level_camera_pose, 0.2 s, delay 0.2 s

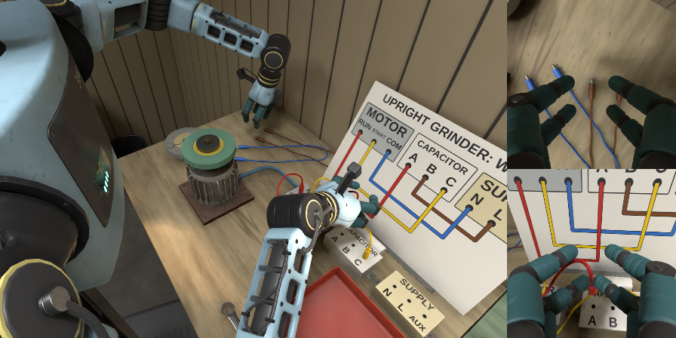R 205 506 401, 67 51 54, 62 1 -78, 27, tips 19 -22 131, 19 22 131, -19 9 128, -19 -9 127. L 0 563 763, -22 97 14, 51 0 86, 34, tips 19 25 130, 19 -25 131, -19 -26 131, -19 25 131. Base. Camera 1453, -1 72 70, 100 2 0
R551627350567551554562501422027t500500500i500500500m500500500r500500500 L500641441478597514551500586034t500500500i500500500m500500500r500500500 B500500500

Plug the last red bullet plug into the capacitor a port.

R552627350567551554562501422027m500485492r500514492 L500641440478597514551499586034m500501500
